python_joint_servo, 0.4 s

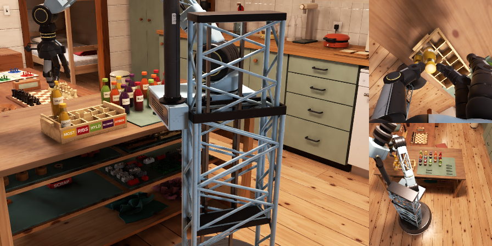R joints -47 34 12 94 -14 52 86, 482 575 1051, 7 -2 -100, 93 -36 7, 23, tips 0 -24 176, 30 94 176, 0 22 177, -30 94 176. Torso joints 543. Base. Camera -1354 562 1464, 90 -28 -33, -30 -96 0
arm.servo_j([-0.814, 0.600, 0.210, 1.635, -0.238, 0.909, 1.499])
arm.gripper.move(0.023)
arm.move_thumb(0.000, -0.024, 0.176)
arm.move_index(0.030, 0.094, 0.176)
arm.move_middle(0.000, 0.022, 0.177)
arm.move_ring(-0.030, 0.094, 0.176)
torso.move(0.543)
base.move(0.000, 0.000, 0.000)

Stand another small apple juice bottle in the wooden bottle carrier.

arm.servo_j([-0.821, 0.643, 0.199, 1.658, -0.244, 0.838, 1.510])
arm.gripper.move(0.007)
arm.move_thumb(0.000, -0.012, 0.172)
arm.move_middle(0.000, 0.004, 0.170)
arm.move_ring(-0.030, 0.095, 0.176)
